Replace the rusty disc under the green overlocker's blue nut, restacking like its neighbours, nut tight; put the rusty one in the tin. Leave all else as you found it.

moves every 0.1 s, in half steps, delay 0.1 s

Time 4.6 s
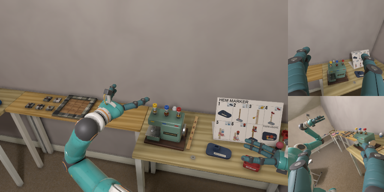C536 R591661384412506547545541580126t500425646i512574647m488574647e658708303 L483622422550506586586502450126t500575645i512426647m488426647e424684393

hold
R500492500 L500492498e490492492
R500476498502500500500e503474495 L499476496502500500500e476476477
R499458496e505454493 L497460497e470458468
R499448496e503444495 L497448497e470444468
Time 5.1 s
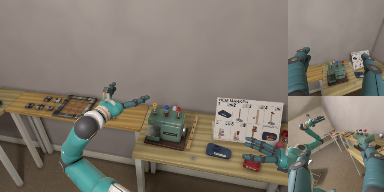C536 R591656383412506547545540580126t500425646i512574647m488574647e658703302 L483617421550505586586502450126t500575645i512426647m488426647e420679389

R500446500e502442498 L499446496e475440471
R500452500500500500500e497446497 L500450498500500500500e479448472
R500460500e494452493 L500458500e483458471
R498470502e490458490 L501470504e485466471
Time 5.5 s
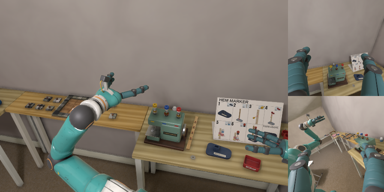C536 R591645383412506546545539580126t500425646i512574647m488574647e658691302 L482605421550505586586502450126t500575645i512426647m488426647e416667383

R501486504498500500500e487470487 L504488507498500500500e489480468
R503504503 L504502507e491494477
R500508502498500500500 L501506504498500500500
hold
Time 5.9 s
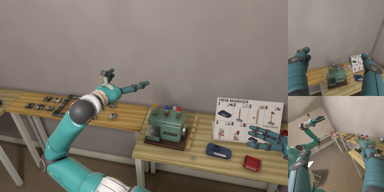C536 R591645384412506546545541580126t500425646i512574647m488574647e656688299 L483605422550506586586501450126t500575645i512426647m488426647e414665378

hold
L500498498
B501501500
B503504501
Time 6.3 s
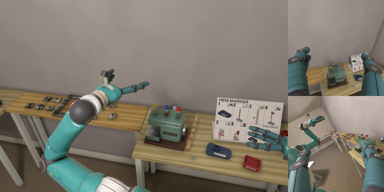C536 R591644384412506546545541580126t500425646i512574647m488574647e656688300 L483605422550506586586502450126t500575645i512426647m488426647e413664378

B506508502
B509513503
B512518504
B515522506
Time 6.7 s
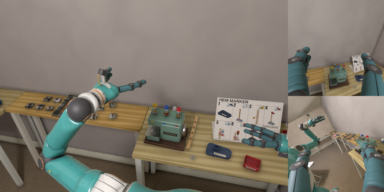C536 R587644390411506546544541580126t500425646i512574647m488574647e652687306 L478605427549506587587502450126t500575645i512426647m488426647e409664382

B518525507
B521529507
B523532508
L498500502 B524534509
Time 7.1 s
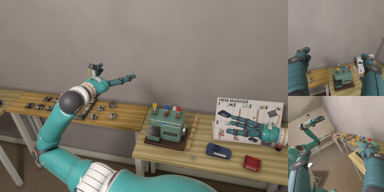C536 R576644403410506544542541581126t500425646i512574647m488574647e644687321 L467605438547506588588502452126t500575645i512426647m488426647e399664392

B526536509
B527537509
B527537509
B527538509
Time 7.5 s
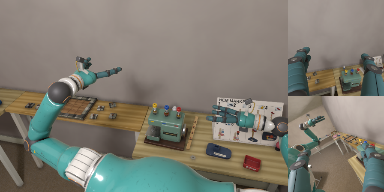C536 R562644421409506541540541582126t500425646i512574647m488574647e632687341 L452605453545506589589502455126t500575645i512426647m488426647e385664405

B526538509
B526537510
B525534509
B523532508
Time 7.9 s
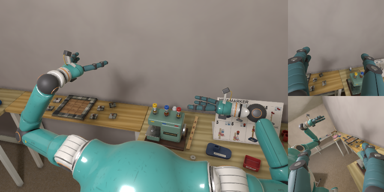C536 R547644438408506539538541583126t500425646i512574647m488574647e619687360 L436605467543506590590501457126t500575645i512426647m488426647e371664417

B521530507
B519527507
B516523506
B514519505
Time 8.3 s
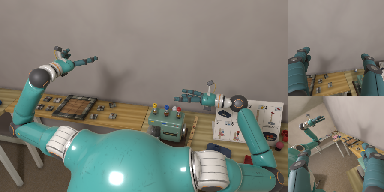C536 R536644450407506537536541584126t500425646i512574647m488574647e610687373 L424605477541506591591501459126t500575645i512426647m488426647e360664425

B511515504
B507510503
B504505501
hold
